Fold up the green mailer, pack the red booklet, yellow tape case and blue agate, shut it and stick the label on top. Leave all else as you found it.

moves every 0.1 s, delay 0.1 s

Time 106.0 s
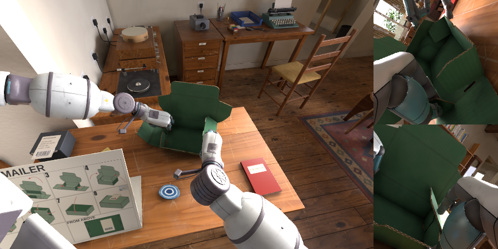C547 R525640349513586550522449583046t521514653i521605655m509555593e597636227 L478650383522590539403516518000t518452652i526437655m509444579e357545325 E529548

R500502504503500499500i501488500
R500502503t500509500i501496500m500500499
R500502504502500500500t501522498i502486498m500500496e502498501
R500501504503500499500t502532496i504476496
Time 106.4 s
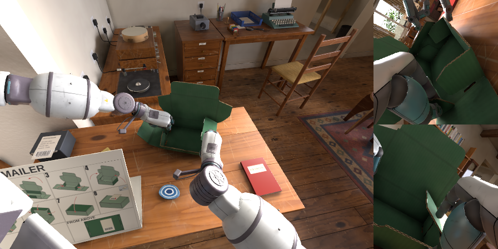C547 R525640350514584553522445581042t521513653i521597655m509555592e597636227 L478650383522590539403516518000t518452652i526437655m509444579e357545325 E529548

R500501505503500499500t502520498i503481497m500500496
R499501504502500499500t501506499i501494499m500500496
R500501504502500499500t500507500i500494500m500500496
R500502504502499499500t501503500i500499500m500500496
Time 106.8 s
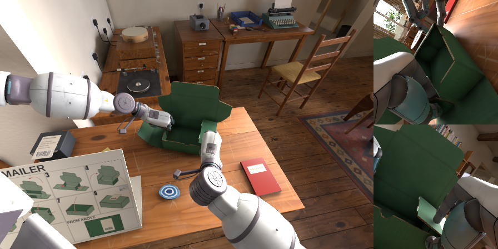C547 R525640352516581556522442578016t521532652i523582653m509555587e597636227 L478650384522590539403516518000t519452652i526437655m509444579e357545325 E529548

R498505503502498500500t501500501i500501501
R497508502501497500500t501501500i500499500
R496511502500495500500t501502500i500498500m500500499
R496513503500493500500t501501500i500498500
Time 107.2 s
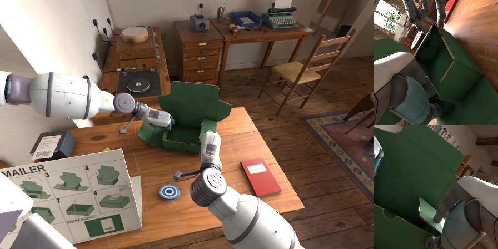C547 R524641352515580559519440577016t521532652i523583654m509555583e599636226 L478650384522589539403516518000t519452652i526437655m509444579e357545325 E529548

R497514503500492501500t501499500i500499500
R498515502499492501500i500499500m500500502
R498514502499492500500t500498501i500499500m500500503e514492498
R497513502499492500500i500499500m500500504
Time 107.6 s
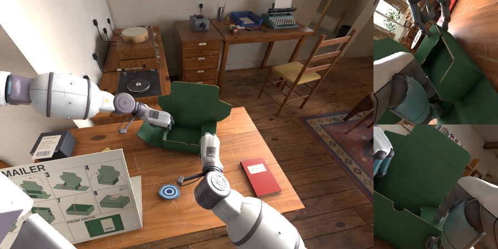C547 R523646353509580560511440579018t521531652i523585654m509555584e603634224 L478650384522589539403516518000t519452652i526437655m509444579e357545325 E529548

R497512502500493500500m500500503
R497511502500494501500i500499500m500500503
R497508502499496501500m500500503
Rt501500500i500499500
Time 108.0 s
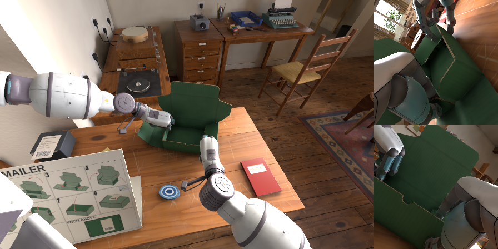C547 R521649353503579561504439579020t521529653i522586655m509554588e606632223 L478650384522590539403516518000t519452652i526437655m509444579e357545325 E529548

R500503502499499500500m500500502
Ri500499500
Rm500500502
Lt510473489
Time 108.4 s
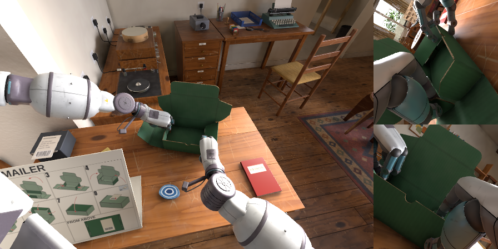C547 R521650353502580560503440580020t521529653i522586655m509554590e606632223 L478650384522589539403516518000t519452652i526437655m509444579e357545325 E529548

Lt507481493i503521491
Lt502494499i501506498
Lt500501500i499500500
Li499500500
Lt501501500i499500500
Rm500500502 Li501500500
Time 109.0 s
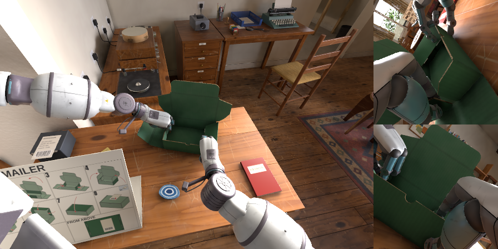C547 R520650353502580560503440580020t521529653i522586655m509554590e606632223 L478651383522590538403516518000t518454653i525434655m509444579e358545325 E529548

Lt501503500i500497500
Lt502507500i499490500m500501505
Lt503512500i497482499m500502509
Lt503512500i498484498m500502509
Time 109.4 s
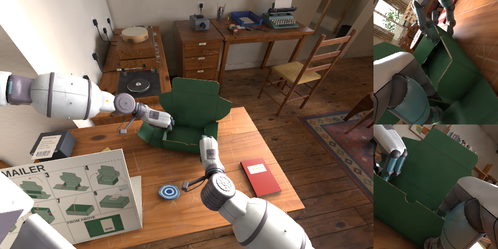C547 R520650353502580560503440580020t522529653i522586655m509554590e606632223 L478651383521590538403516518005t520462653i524427655m509446584e358545325 E529548

Lt501508500i498490499m500500507
Lt500502500i499497500m500500503
L501496500499501500500t500499501m500500503
L502480500497504500500t500498500
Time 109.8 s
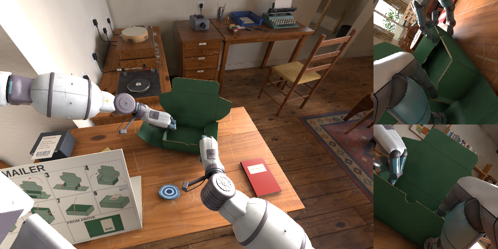C547 R520650353503580560503440580020t522529653i522586655m509554590e606632223 L478651383522590538403516518016t521468653i523417654m509446591e358545325 E529548

L502463499493506501500t500498500m500499502
L498453495488504501500
L491453491484502502500
L476458489480501500500
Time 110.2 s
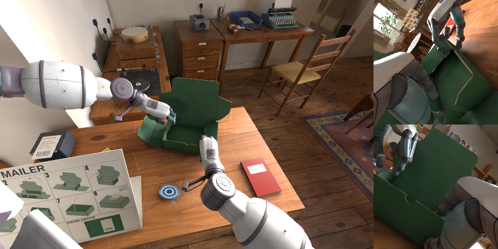C547 R520650353502580560503440580020t522529653i522586655m509554590e606632223 L477635380522595524404517521015t521466653i523417654m509445593e354541321 E529549

L463466490479501498500
L452479494482501494500
L448491498488501492500
L447500500491501491500
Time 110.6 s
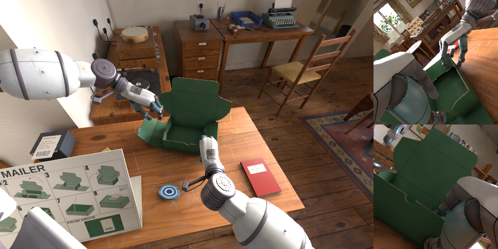C547 R520650353502580560503440580021t522529653i522587655m509554590e606632223 L460625377528596502405527518015t521466653i523417654m509445593e347539312 E529548

L448505500493501491500
L452517501494500491500
Rt500497500i500503500m499500503 L458529503495500491500
Rt500495500i499506500 L467539504497500492500
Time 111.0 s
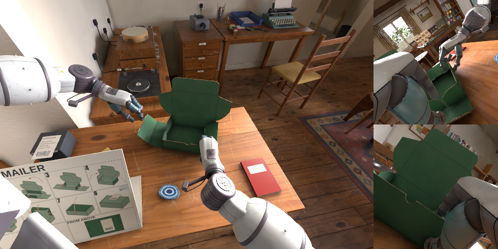C547 R521650353502580560503440580021t522529653i522587655m509554591e606632223 L442630377540591494410541516015t521466653i523417654m509445593e344539307 E529548

Rt500496500i499506499m499501503 L476543505498500494500
Ri499504499m500501503 L488543503499500497500
L501538500
L517527497500500500500e512505519
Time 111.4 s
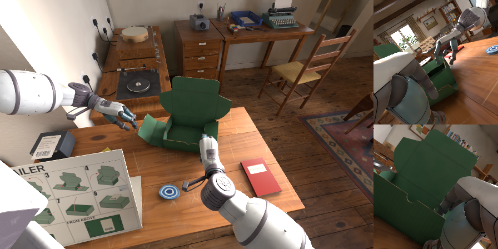C547 R521650353502580560503440580029t521525653i522595654m508555594e606632223 L436646377546588492413547515015t521466653i523417654m509445593e348543313 E529549

Ri500498500m500500501 L528515495
L532499496500500498500
Ri500497500 L531489495500500497500i500500501
Ri500496500 L529479495500500497500i500501501
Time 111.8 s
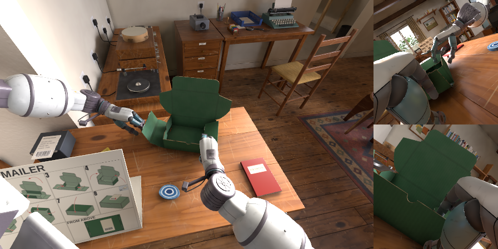C547 R520650353502580560503440580029t521525653i522595654m508555594e606632223 L447648376548587492414549515015t521466653i523417655m509445593e351543317 E529548

Ri500495500m500499500 L533475494
L537477494
Ri500495500 L538482494i500499500
Ri500495500 L539490494
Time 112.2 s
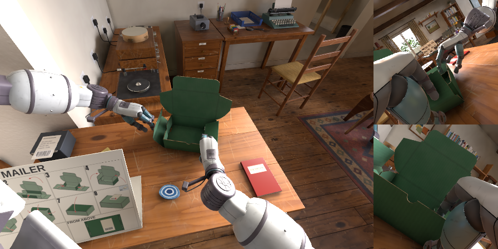C547 R521650353503580560503440580027t521525653i522591655m508554593e606632223 L461639373549587492415550515014t521466653i523419655m509445593e352542318 E529548

Ri500498500m500501500 L538496494500500501500i499498500
Ri500501500 L533502494501500504500i500499500
L527504495501500507500
L520508497502500509500
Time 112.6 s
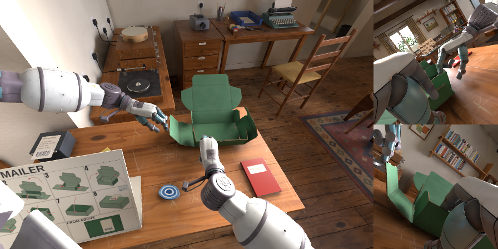C547 R521650353502580560503440580027t521525653i522591655m508554593e606632223 L474639371545589492412545515014t521466653i523418655m509445593e356543322 E529549

L515512497502500511500e511495513
L509513498503500517500
L506511499504500521500
L502512500503499518500
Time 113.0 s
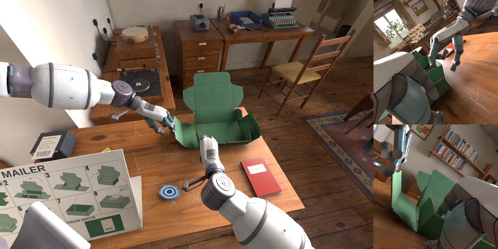C547 R521651353503580560503440580027t521525653i522591655m508554593e606632223 L478644370525597496405525517014t521466653i523418655m509445593e360540328 E529549

L499514501502499510500
L496517501501500504500e505504505
L496519501i499499500e505510504
L498520500
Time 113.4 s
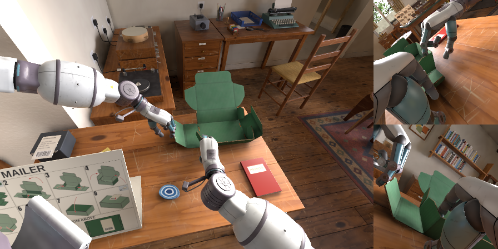C547 R521651353502580560503440580028t521525653i522591655m508554593e606632223 L477650370516599498403516517014t521466653i523418655m509445593e363541331 E529549

L500517500
L500511499
Li499498500
L500500501
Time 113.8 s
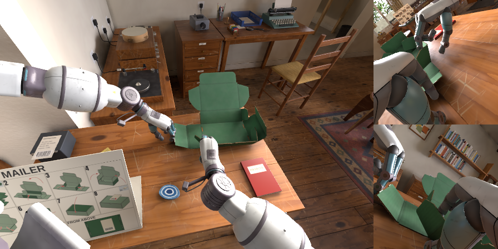C547 R521651353502580560503440580028t521525653i522591655m508554593e606632223 L477655370516599498403516517014t521466653i523418655m509445593e364543332 E529549

hold
hold
hold
L501500499
Ri499500500 L501498498
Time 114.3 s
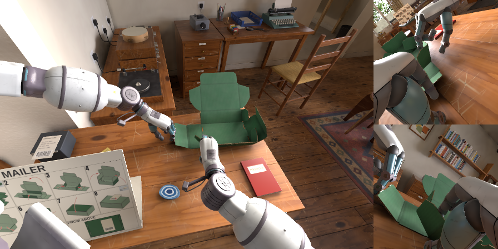C547 R521651353502580560503440580028t521525653i522591655m508554593e606632223 L477655371516599498403516517014t521466653i523418655m509445593e364543332 E529549

hold
hold
hold
R502487500t500503500i500497500 L493497499
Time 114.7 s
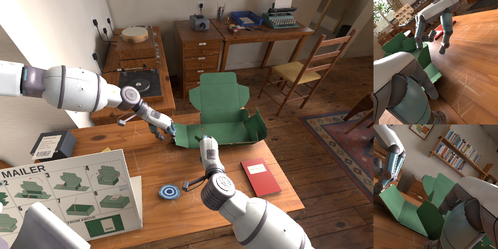C547 R521651353502580560503440580028t521525653i522592655m508554593e606632223 L477655370516599498403516517015t521466653i523417655m509445593e364543332 E529548

R504473500t500506500i501494500e509493507 L487491499
R507458500t500509500i501491500e514487513 L487479500
R511454502t500510500i501489500e518482516 L495470502i500501500
R521460512496497499500t500511500i501489500 L510466506499497499500
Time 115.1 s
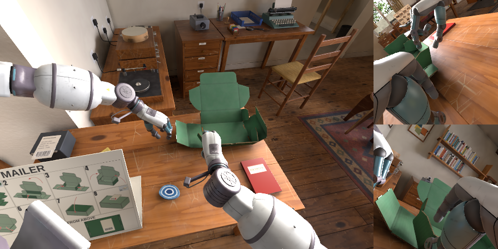C547 R523636353502580560503440580014t522533653i523582655m508554593e611627227 L473647370516599498403516517015t521466653i523417655m509445593e359541327 E529549

R531474524492493499500t499510500i501489500 L524471509499494498500
R539488534489491499500t500503500i501495500e538454523 L536483510499491497500
R542496538489490499500t500504500i501496500e538449523 L542494511500490496500
R543500539488490499500t500502499i500497499m500500499e535447524 L542501509500490496500
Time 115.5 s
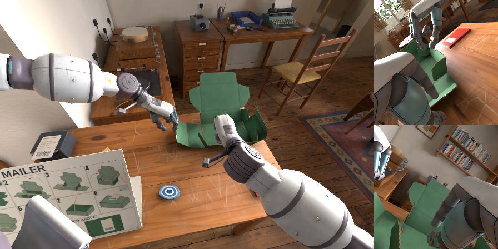C547 R536630364498587550493450586001t521541653i524573655m508555593e624610236 L485639374520598499402520506014t521466653i523418655m509445593e363539331 E529548

R543501539488490499500t501509497i501491497m500500497e530446524 L538502508500490496500
R542501539488490500500t500502500i499500500m500499500e525445525 L531501507501491496500
R540503537488490500500t500503499i500497499m500500499 L526501506501493496500
R534513530490492500500t500507498i501493498m500500497 L519502504500495497500
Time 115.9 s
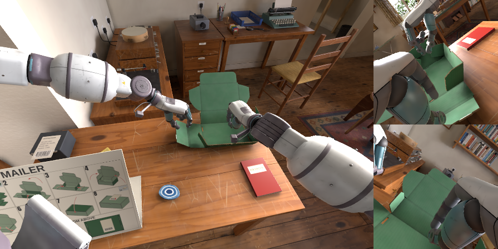C547 R553631379494594535480465592000t522547652i525569654m508554592e634589246 L499639377524597502403524495014t521466653i523418655m509445593e370538337 E529548

R525524522493494500500t500498501i500503501m500500501 L514501503500496498500
R512533511t500499501i500502501m500500501 L507501501
R504530504499499500500t500496501i499505501m500500503 L503499500
R500525499t500498501i499503501m500500501
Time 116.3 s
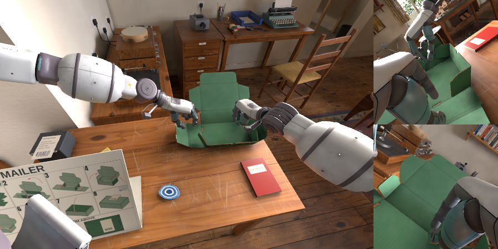C547 R559642384492596528475471593000t522546653i525569654m508554592e634587249 L503639377526597502404526491014t521466653i523418655m509445593e373538339 E529549

R500517500
R500510500
R500505500 L500501500
hold
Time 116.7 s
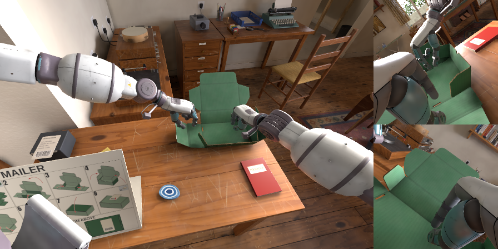C547 R559646384492596528476471592000t521545653i524572655m508554593e632589249 L503639378526597502404526491014t521466653i523418655m509445593e373538339 E529548

hold
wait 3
R501500501
R502500501
hold
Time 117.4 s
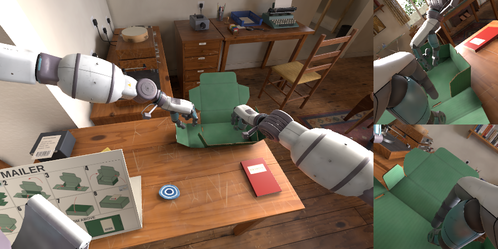C547 R560646384492596528476471592000t521545653i524572655m508554593e632589249 L503639378526597502404526491014t521466653i523418655m509445593e373538339 E529548

hold
hold
R499508500500499500500e500499501 L500512499
R499517499 L500523497500499500500
R499524499500499500500 L501530497
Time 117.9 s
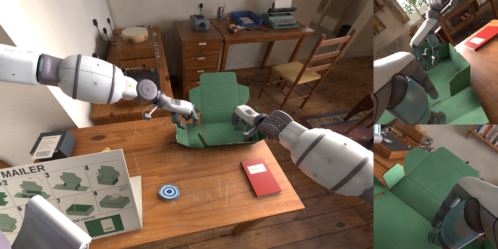C547 R560649385492596528475471592000t521545653i524572655m508554593e632590249 L503644377526597502404526491014t521466653i523418655m509445593e374540340 E529548

R499523500 L502527500
R500520500 L501525500
R500518500 L500522500
R500518500 L500517501
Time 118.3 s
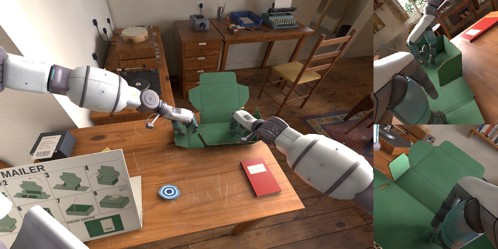C547 R560655385492596528474470592000t522548652i524572655m508554593e631593249 L503653377526597503404526491014t521466653i523418655m509445593e376547342 E529549

R499517501t500495501 L500514501
R495516502 L497512502500501500500t501502501
R491515501500501500500t501491503 L493511502t502503501
R483515499500503500500t502490503 L485510502500502499500t501506502
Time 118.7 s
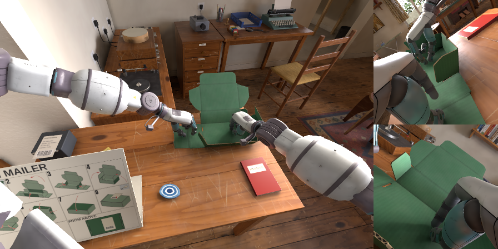C547 R559655385492596529475470592000t517550651i524572655m508554593e630594250 L502655378525597503404525492007t521459651i523418655m509445593e376548342 E529548

R474515496499504500500t505489504 L477509502499503499500t501510503
R465515493499504500500t509487504e481526500 L468507502499505499500t500514504
R460513490500505500500t512485506e479528500 L462506501500505499500t499519504
R458513488500506500500t513482506 L459507501500505500500t498522504
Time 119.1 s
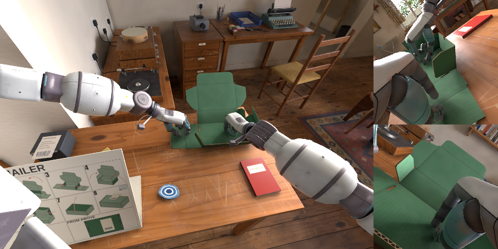C547 R548656382495596529480470593000t514554650i524572655m508554593e625601249 L491655378526597501404526497002t523454651i523418655m509445593e368550335 E529548

R456513487499506501500t514480506 L459507501500506500500t498524504
R457513488499506501500t515477506 L459507501499506500500t498526505
R457513488499506501500t515476506 L459508501499506500500t498526504
R458513488499505500500t514475506e472525503 L459509502499506500500t498526504
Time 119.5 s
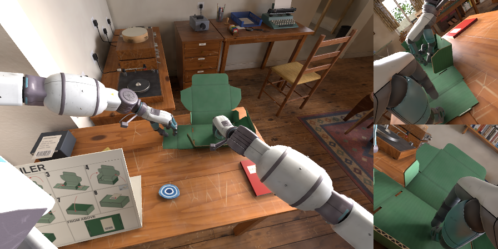C547 R533655377496595530488470595000t521552651i524572655m508554593e615612250 L476654378526597499404526504008t523460652i523418655m509445593e360549328 E529548

R460514488499505500500t512474506e473522503 L462509501500506500500t498526503
R465514490499505500500t510473506 L466510502500505500500t498526503
R469515491499504500500t509473505 L472509501500504500500t498523502
R475515493498503500500t508473505 L477509502499503500500
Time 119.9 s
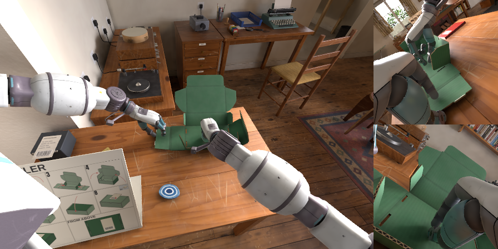C547 R520655374498595530494470595000t525549652i524572655m508554593e606618252 L464655378526597498404526511014t522466653i523418655m509445593e356548324 E529549

R480516495t507472505 L482507502
R490516498t505472504 L489499502
R497517500t504472504 L496488502
Rt502472504 L500474502
